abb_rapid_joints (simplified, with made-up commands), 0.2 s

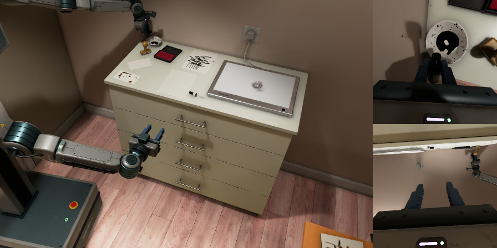R joints 36 -10 39 82 -72 -106, 700 83 968, 17 98 -8, -98 17 -3, 46. L joints 10 59 48 50 -59 139, 433 879 925, 17 30 -94, -12 -94 -32, 24. Torso joints 915. Camera 968 -726 1865, -12 69 -71, 98 19 2
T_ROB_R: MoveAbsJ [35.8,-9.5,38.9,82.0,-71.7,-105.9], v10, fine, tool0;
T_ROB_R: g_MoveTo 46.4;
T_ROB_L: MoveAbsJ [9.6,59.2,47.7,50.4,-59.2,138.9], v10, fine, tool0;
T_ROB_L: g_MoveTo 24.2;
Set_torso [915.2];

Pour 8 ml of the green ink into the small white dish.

T_ROB_L: MoveAbsJ [17.8,55.3,43.0,36.0,-67.1,137.0], v300, fine, tool0;
T_ROB_L: g_MoveTo 0.0;
